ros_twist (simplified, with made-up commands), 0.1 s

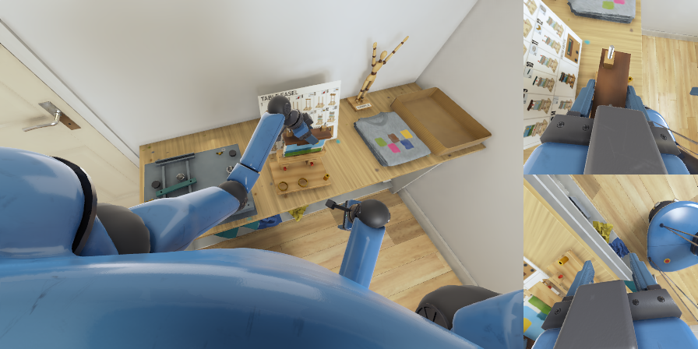R 360 -244 889, 25 -2 -97, -97 2 -25, 66. L 635 -75 997, 26 -61 -74, -92 -40 1, 55. Base. Camera 94 14 1593, 47 10 -88, 21 -98 0

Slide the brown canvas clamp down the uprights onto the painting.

right_twist: {linear: {x: 0.000, y: 0.000, z: 0.000}, angular: {x: 0.00, y: 0.00, z: 0.00}}
right_gripper: {position: 0.066}
left_twist: {linear: {x: 0.000, y: 0.000, z: 0.000}, angular: {x: 0.00, y: 0.00, z: 0.00}}
left_gripper: {position: 0.068}
cmd_vel: {linear: {x: 0.000, y: 0.000}, angular: {z: 0.00}}
